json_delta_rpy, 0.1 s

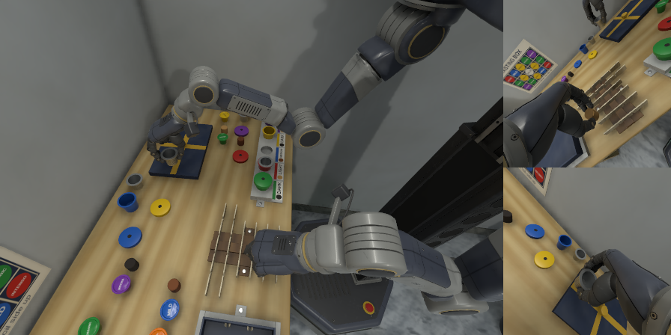R 637 -195 110, 2 0 -100, 100 0 2, 29, tips 15 24 124, 24 68 126, 6 69 125, -10 41 58, -22 41 53. L 408 115 109, 2 0 -100, -92 40 -2, 19, tips 15 -30 124, 24 -63 126, 7 -64 125, -10 -42 58, -22 -41 52. Base. Camera 484 261 595, -11 -63 -77, -99 13 4

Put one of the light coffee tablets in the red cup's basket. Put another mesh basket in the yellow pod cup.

{"right": {"position": {"x": -19.5, "y": -14.0, "z": -0.2}, "rotation": {"roll": -0.1, "pitch": -0.2, "yaw": 1.7}, "grip": 0.15}, "left": {"position": {"x": -3.9, "y": -24.2, "z": -0.1}, "rotation": {"roll": 0.1, "pitch": 0.0, "yaw": -3.1}, "grip": 0.04}}
